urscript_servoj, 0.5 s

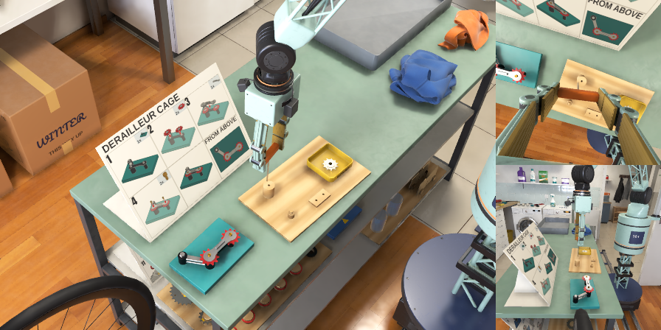R joints 48 38 110 0 31 33, 518 -535 198, 0 -1 -100, -99 -17 0, 78. Torso joints 224. Camera 1329 122 1385, -48 -43 -77, -68 74 1
servoj([0.8299, 0.6700, 1.9227, -0.0041, 0.5418, 0.5758])
rq_move(142)
set_torso([0.224])

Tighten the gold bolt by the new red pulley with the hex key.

servoj([0.7869, 0.6821, 1.8609, 0.0028, 0.6027, -0.1215])
rq_move(168)
